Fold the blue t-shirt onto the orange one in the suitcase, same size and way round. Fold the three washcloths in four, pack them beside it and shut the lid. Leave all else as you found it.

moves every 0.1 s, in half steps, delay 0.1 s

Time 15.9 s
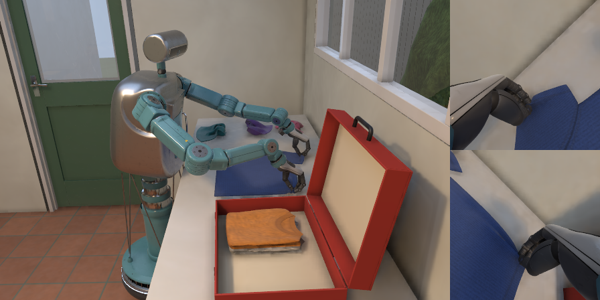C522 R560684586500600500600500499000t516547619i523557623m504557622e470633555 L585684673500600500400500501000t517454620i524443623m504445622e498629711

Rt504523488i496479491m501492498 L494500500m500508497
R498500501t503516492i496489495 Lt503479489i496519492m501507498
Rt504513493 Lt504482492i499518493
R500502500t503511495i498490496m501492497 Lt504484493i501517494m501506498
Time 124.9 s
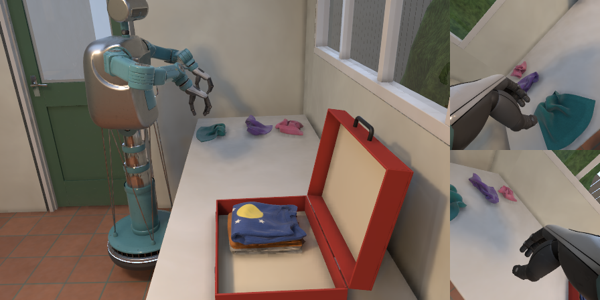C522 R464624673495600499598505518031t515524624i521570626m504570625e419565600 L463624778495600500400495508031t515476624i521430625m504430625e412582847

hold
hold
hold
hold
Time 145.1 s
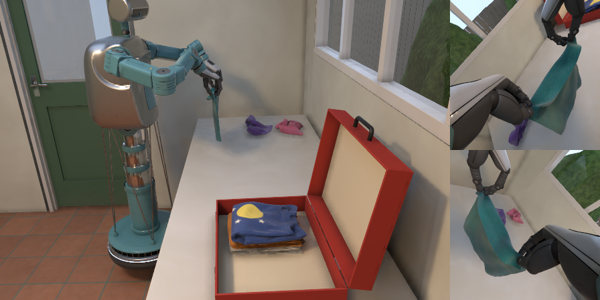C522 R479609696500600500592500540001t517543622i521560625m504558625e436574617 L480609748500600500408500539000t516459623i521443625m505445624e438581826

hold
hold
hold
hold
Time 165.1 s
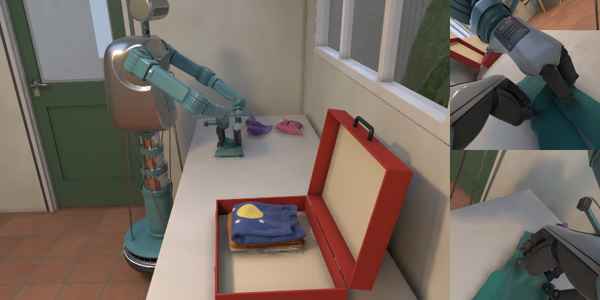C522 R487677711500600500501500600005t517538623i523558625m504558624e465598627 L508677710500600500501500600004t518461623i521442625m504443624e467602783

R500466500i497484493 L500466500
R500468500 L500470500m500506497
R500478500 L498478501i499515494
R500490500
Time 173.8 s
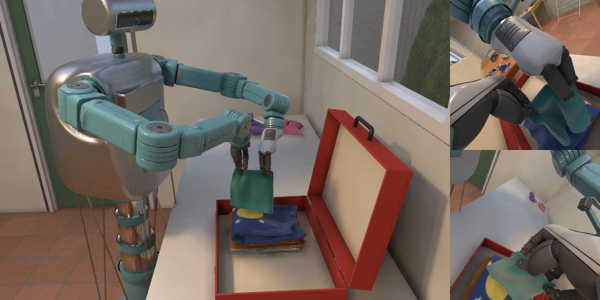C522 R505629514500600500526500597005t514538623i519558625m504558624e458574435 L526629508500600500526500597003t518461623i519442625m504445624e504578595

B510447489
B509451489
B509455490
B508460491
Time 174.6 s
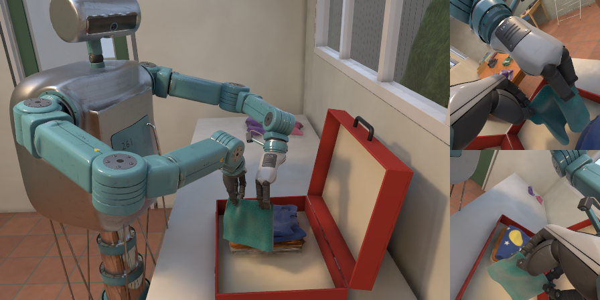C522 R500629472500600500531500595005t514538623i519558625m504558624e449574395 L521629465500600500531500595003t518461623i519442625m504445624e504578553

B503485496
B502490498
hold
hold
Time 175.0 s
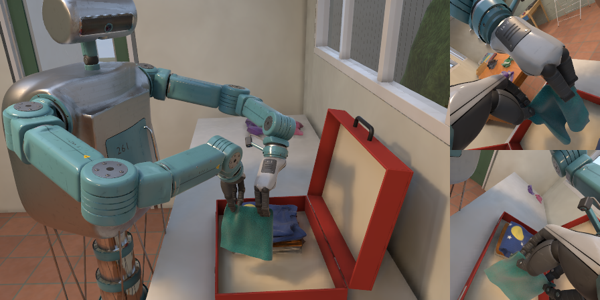C522 R500629467500600500532500595005t514538623i519558625m504558624e447574391 L520629460500600500532500595003t518461623i519442625m504445624e504578548

hold
hold
hold
hold
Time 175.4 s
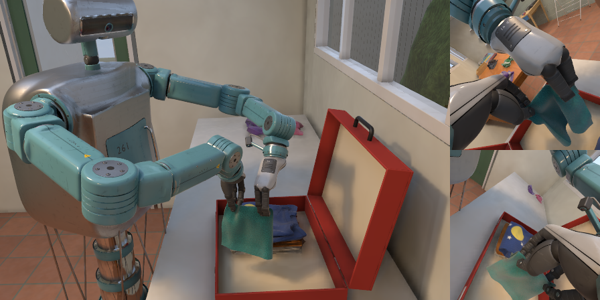C522 R500629467500600499532500595005t514538623i519558625m504558624e447574391 L520629460500600500532500595003t518461623i519442625m504445624e504578548

hold
hold
hold
hold
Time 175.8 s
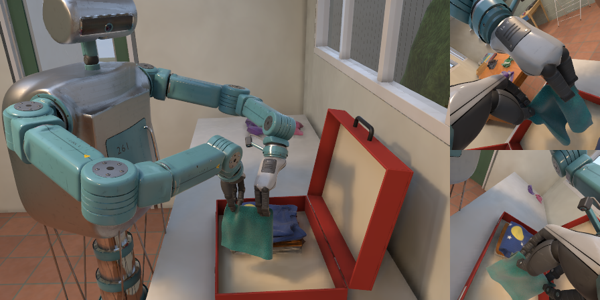C522 R500629467500600499532500595005t514538623i519558625m504558624e447574391 L520629460500600500532500595003t518461623i519442625m504445624e504578548

R500498500 L500498500
Re502504499 Le504504502
Re502508496 Le505508503
Re503512495 Le508512503
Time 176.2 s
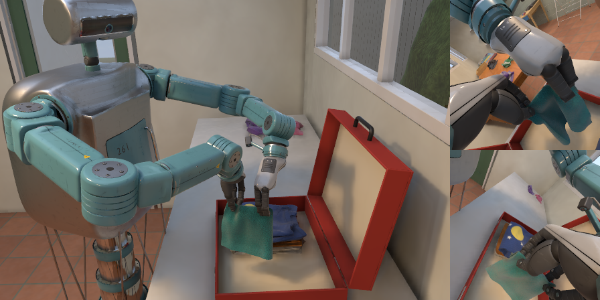C522 R500629467500600499532501595005t514538623i519558625m504558624e448575390 L520629460500600500532500595003t518461623i519442625m504445624e504579548

Re505512493 Le510514505
Re506516492 L500498500e511516504
Re508518494 Le512518505
R500496500e508520494 Le512520505
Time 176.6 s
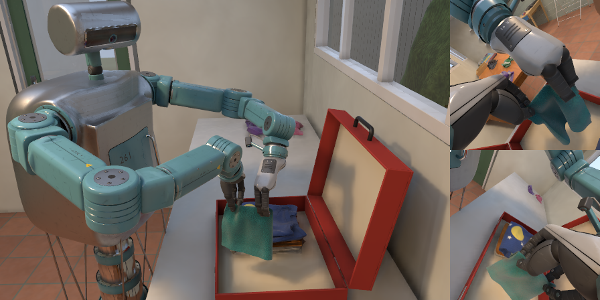C522 R500629467500600500532500595005t514538623i519558625m504558624e449578389 L520629460500600500532500595003t518461623i519442625m504445624e506582549

Re509522492 L500498500e514522504
R500498500e509522492 Le514522504
Re509522492 Le514524504
Re510522494 Le513524502
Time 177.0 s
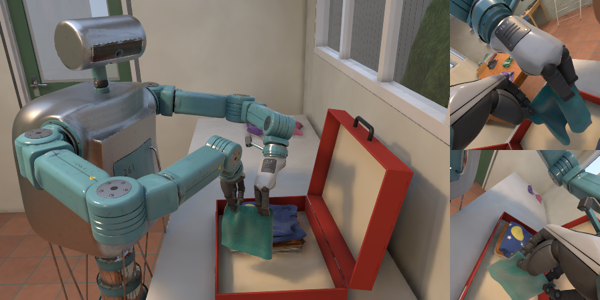C522 R500629467500600500532500595005t514538623i519558625m504558624e450582388 L520629460500600500532500595003t518461623i519442625m504445624e509586549

Re510522494 Le514522501
Re510522494 Le514522501
Re510522494 L500500500e513522500
R500500500e510520497 Le511520501
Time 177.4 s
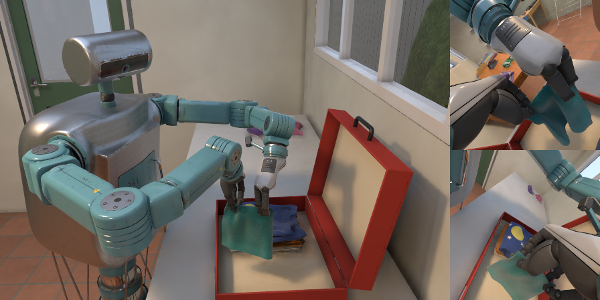C522 R500629467500600500532500595005t514538623i519558625m504558624e453588386 L520629460500600500532500595003t518461623i519442625m504445624e512592550

Re507516496 L500500500e510518499
R500502500e507514496 L500502500e507514499
Re506510498 Le507512499
hold
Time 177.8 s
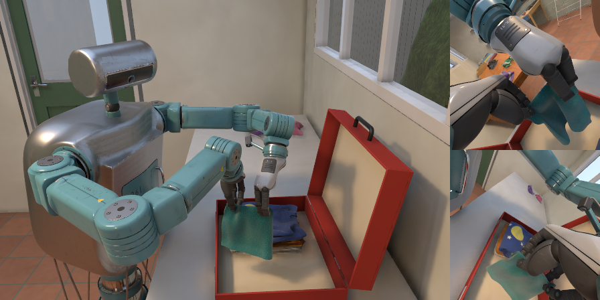C522 R500629467500600500532500595005t514538623i519558625m504558624e455591385 L520629460500600500532500595003t518461623i519442625m504445624e514595550

R500502500
hold
hold
hold
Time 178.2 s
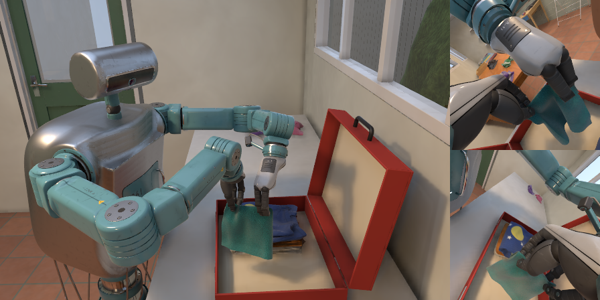C522 R499629467500600499532500595005t514538623i519558625m504558624e455591385 L520629460500600500532500595003t518461623i519442625m504445624e514595550

hold
hold
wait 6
R500500497 L500500497
R500500479499498498500 L502500480499498498500
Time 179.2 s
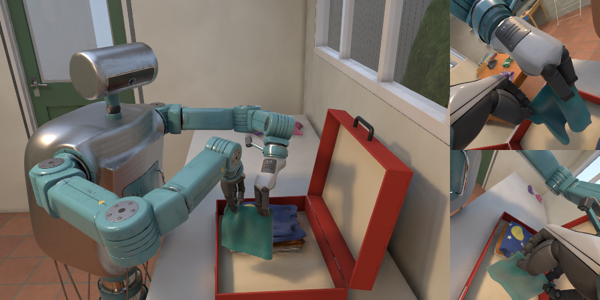C522 R500629467500600499532500595005t514538623i519558625m504558624e455591385 L520629460500600500532500595003t518461623i519442625m504445624e514595549

R499500456497496497500 L504500462497494497500
R500500442495494497500 L504500449496494495500
R502500441495494497500 L506500448496492495500
R503500442495494497500 L507500449496492495500
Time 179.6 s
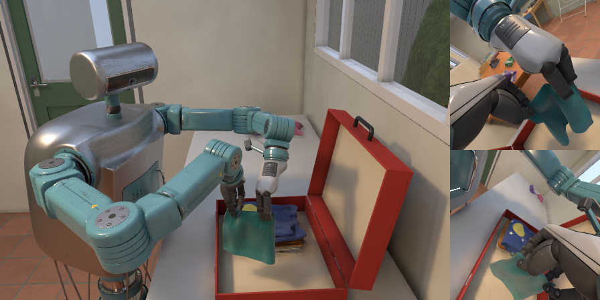C522 R500629459502600497529502596005t514538623i519558625m504558624e451592381 L520629453502600499529501596003t518461623i519442625m504445624e514595544

R503502439495494497500 L508502448495492494500
R505502438493492495500 L510502447495492494500
R505502438493492495500 L511502448495490494500
R507500441493492495500 L513500447495490494500
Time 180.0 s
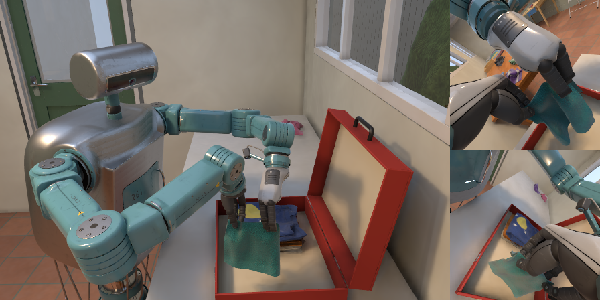C522 R501629445506600493524505597005t514538623i519557625m504558624e444593376 L522629441506600496523503597003t518461623i520442625m504444624e512594533

R507502441492492497500m501492497 L514502449495490494500
R509502443492492497500 L515504450494490492500
R511504446493492495500 L518504453495490491500
R512504450493490495500 L519504458495490491500
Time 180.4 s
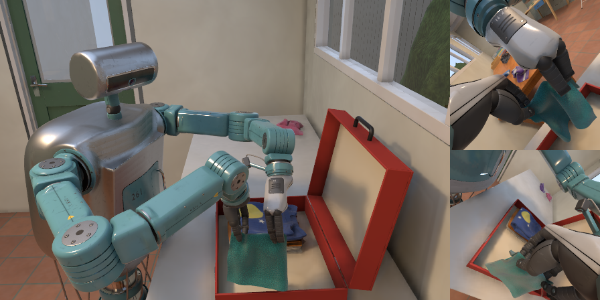C522 R503630434509599489519509598005t514538623i519557625m504558625e441593374 L525630431510599493517505598003t518461623i520442625m504444624e510594526

R514504454490490495500e493494495 L519504460494490492500e490492469
R516506457490490495500e497492497 L521506463494488492500e489486472
R517506462490490495500i501484494 L524506469494488492500e490484477
R518506469490490495500 L523506475494488492500
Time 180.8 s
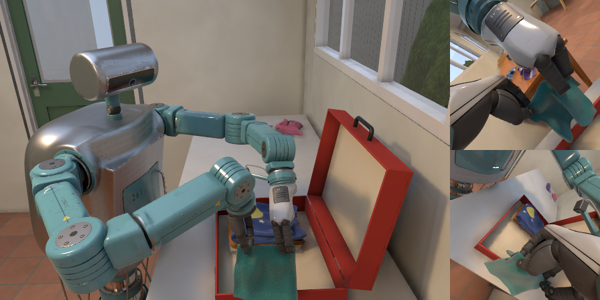C522 R506631424514598485512514598005t514538623i519557625m504558625e439593373 L528631422515598490510508599003t518461623i520442625m504444624e507592519

R519508476492490494500t503523490 L526510481495488491500
R523520483491492492500t503524490 L528522484495492488500
R525536486492494491500 L532536488495498485500
R528552492492498488500 L535550491497500484500
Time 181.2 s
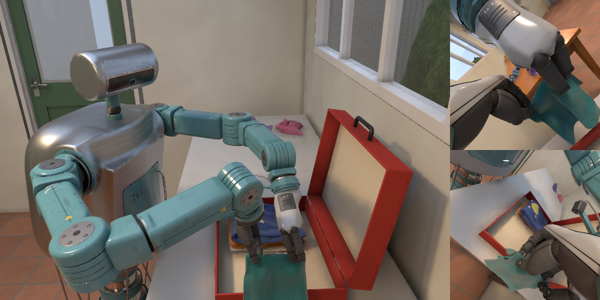C522 R512634417521596479506520598005t516537624i522556625m505558625e441594374 L534634417523596488503512599003t518461623i520442625m504444624e505593515

R529560494493500485500i498484493m500491496 L537560494497500484500
R528556499494502484500 L536558499497500487500
R526548506495502485500 L535548507497500490500
R528538521495502491500 L534538521
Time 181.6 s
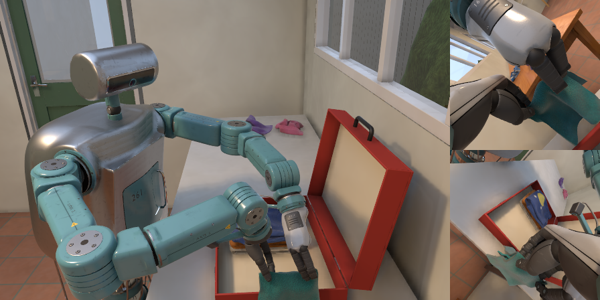C522 R518644416529593476508523597004t514537624i519556625m504557625e441599374 L540644415531594486505513599003t518461623i520442625m504444624e504599513

R530530535495502497500e528504521 L536532535497500497500
R530526551 L536528548
R528522560497502500500 L532526559
R525522566496502498500 L529524565497502500500
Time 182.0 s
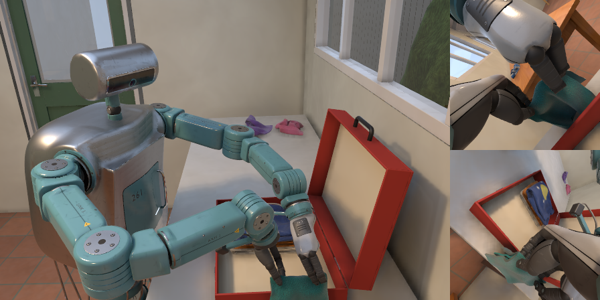C522 R525651423532591473510526596004t514537624i519556625m504557625e449601380 L547651423534593484506515599003t518461623i520442625m504444624e507604521

R520524567 L526524567
R516524565496500501500 L522526566
R514526562 L519526560
R511528556498502501500 L517528557500500503500
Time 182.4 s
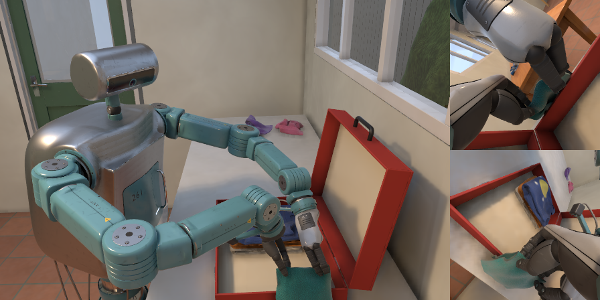C522 R529655434532590470511528595004t514537624i519556625m504557625e455603386 L551655434534593483506516598003t518461623i520442625m504444624e510608531

R509530553500502503500 L516530552500500506500
R508530549500500506500e527506538 L513532549500500506500
R505530546500500506500 L511530546
R502518530 L508520530500500503500
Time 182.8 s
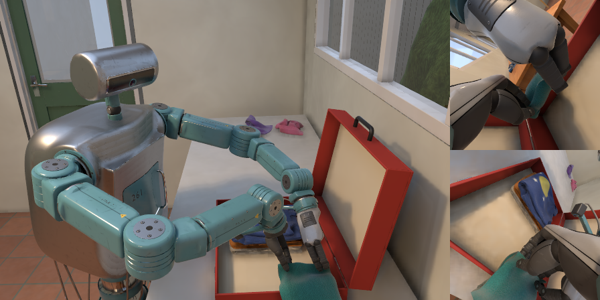C522 R532662446530590469510529595004t514537624i519556625m504557625e462605396 L554662445531593482506517598003t518461623i520442625m504444624e511613542

R499508514
hold
hold
hold
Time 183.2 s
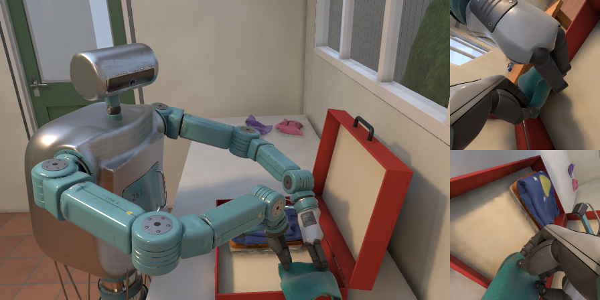C522 R532664448529590469510529595004t514537624i519556625m504557625e463606397 L554664448530594482506517598003t518461623i520442625m504444624e511613543

hold
hold
R500512521500500503500 L504512520501500502500e502500514
R501524538501500504500 L506524537500500503500e502506527
R502530546500500506500t504525490 L506530544498500504500
